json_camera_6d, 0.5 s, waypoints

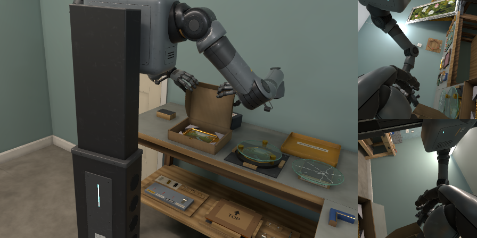R 231 -94 1341, -58 34 74, -80 -42 -43, 90, tips 17 -7 123, 28 99 124, 6 99 124, -17 99 121. L 56 -148 1440, 69 72 2, -18 14 97, 90, tips 17 8 123, 28 -99 125, 6 -99 124, -17 -99 121. Base. Camera 622, 7 -93 -36
{"right": {"position": [0.231, -0.094, 1.341], "rotation": [-0.168, 0.842, -0.513, -0.799, -0.421, -0.430], "gripper": 0.090, "thumb": [0.017, -0.007, 0.123], "index": [0.028, 0.099, 0.124], "middle": [0.006, 0.099, 0.124], "ring": [-0.017, 0.099, 0.121]}, "left": {"position": [0.056, -0.148, 1.440], "rotation": [-0.700, 0.679, -0.222, -0.177, 0.137, 0.975], "gripper": 0.090, "thumb": [0.017, 0.008, 0.123], "index": [0.028, -0.099, 0.125], "middle": [0.006, -0.099, 0.124], "ring": [-0.017, -0.099, 0.121]}, "base": [0.000, 0.000, 0.000]}

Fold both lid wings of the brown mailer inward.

{"right": {"position": [0.246, -0.110, 1.340], "rotation": [-0.472, 0.651, -0.594, -0.475, -0.756, -0.451], "gripper": 0.075, "thumb": [0.015, -0.002, 0.124], "index": [0.028, 0.099, 0.124], "middle": [0.006, 0.099, 0.125], "ring": [-0.017, 0.099, 0.121]}, "left": {"position": [0.056, -0.168, 1.447], "rotation": [-0.553, 0.625, -0.551, -0.160, 0.570, 0.806], "gripper": 0.074, "thumb": [0.016, 0.000, 0.124], "index": [0.028, -0.098, 0.125], "middle": [0.006, -0.099, 0.124], "ring": [-0.017, -0.099, 0.121]}, "base": [0.000, 0.000, 0.000]}
